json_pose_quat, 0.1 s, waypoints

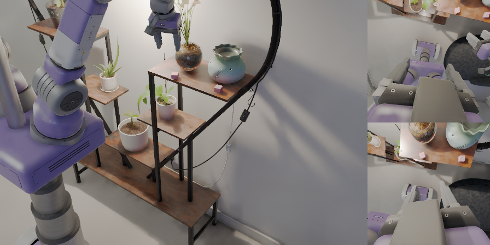R 453 -206 1197, 29 12 -95, 34 -94 -2, 55. L 364 -5 1375, 0 0 -100, 0 -100 0, 94. Camera -496 -982 1766, 65 49 -59, 60 -80 -1
{"right": {"position": [0.453, -0.206, 1.197], "rotation": [0.038, -0.973, -0.167, -0.153], "gripper": 0.055}, "left": {"position": [0.364, -0.005, 1.375], "rotation": [0.000, 1.000, 0.000, 0.000], "gripper": 0.094}}

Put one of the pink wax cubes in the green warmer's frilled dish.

{"right": {"position": [0.509, -0.164, 1.127], "rotation": [0.049, -0.952, -0.221, -0.204], "gripper": 0.051}, "left": {"position": [0.363, -0.005, 1.375]}}
